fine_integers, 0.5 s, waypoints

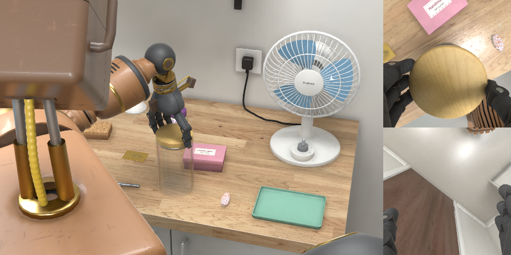R 435 -370 389, 0 0 -100, 0 100 0, 126, tips 0 -75 145, 23 74 147, 0 74 147, -23 74 147. L 536 608 180, 15 3 -99, 18 -98 -1, 92, tips 0 57 145, 23 -48 147, 0 -53 147, -23 -49 147. Camera -95 -657 1100, 40 74 -54, 88 -48 -1
43497,-36962,38939,7,-31413,-15,12610,0,-7529,14510,2303,7361,14675,0,7361,14675,-2303,7361,14675,53631,60786,17964,-30999,-2806,-2372,9230,0,5661,14510,2303,-4848,14678,0,-5339,14662,-2303,-4856,14671

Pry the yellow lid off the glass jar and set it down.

43527,-36897,38947,7,-31417,-16,12610,0,-7528,14510,2303,7360,14675,0,7360,14675,-2303,7360,14675,53549,60858,18537,-30558,-2743,-2317,7763,0,3034,14457,2303,-3470,14585,0,-3750,14656,-2303,-3488,14581
